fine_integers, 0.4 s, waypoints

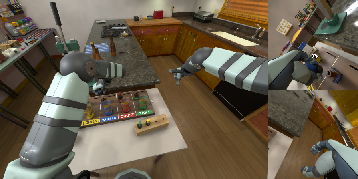R 637 -132 251, 0 0 -100, 100 1 0, 46, tips 12 10 104, 20 68 106, 6 68 106, -9 34 55. L 525 338 149, -1 1 -100, 24 -97 -1, 22, tips 12 -22 104, 20 -56 105, 5 -56 105, -9 -37 47. Base. Camera 135 18 640, 68 16 -71, 22 -98 0
63719,-13159,25066,-22120,-22259,-49,4574,1233,996,10434,2004,6822,10562,578,6838,10580,-857,3367,5530,52484,33804,14851,-31052,-3777,55,2156,1194,-2174,10405,2012,-5578,10486,500,-5604,10501,-906,-3662,4667,0,0,0

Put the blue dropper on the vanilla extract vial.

63701,-13150,25082,-22122,-22261,-49,4574,1217,1004,10436,2001,6888,10559,573,6826,10580,-857,3379,5512,52540,33779,11585,-31045,-3772,-92,647,1290,-3710,9991,1895,-4865,10284,496,-4843,10213,-905,-3670,4670,-9,-13,1
